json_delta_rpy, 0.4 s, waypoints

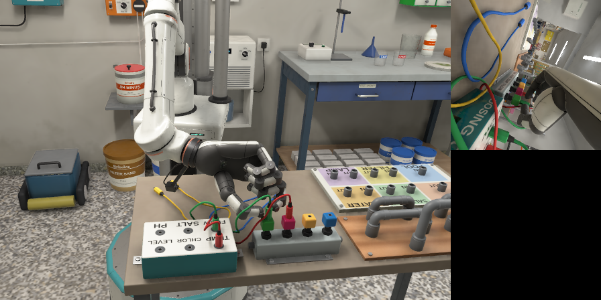R 700 335 101, 76 56 -32, -58 81 4, 6, tips 24 47 154, 25 87 157, 9 62 105, -14 57 94, -30 55 84. Base. Camera 1348 288 547, -90 -7 -43, -9 100 3

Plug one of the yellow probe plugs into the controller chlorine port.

{"arm": {"position": {"x": -51.5, "y": -48.9, "z": 18.4}, "rotation": {"roll": -4.9, "pitch": 5.3, "yaw": 0.7}, "thumb": {"thumb_x": 0.0, "thumb_y": -0.1, "thumb_z": 0.0}, "index": {"index_x": -0.2, "index_y": -0.3, "index_z": -0.6}, "middle": {"middle_x": 0.1, "middle_y": 0.4, "middle_z": 0.2}, "ring": {"ring_x": -0.1, "ring_y": -0.5, "ring_z": 0.0}, "little": {"little_x": 0.3, "little_y": 0.0, "little_z": 0.0}}}
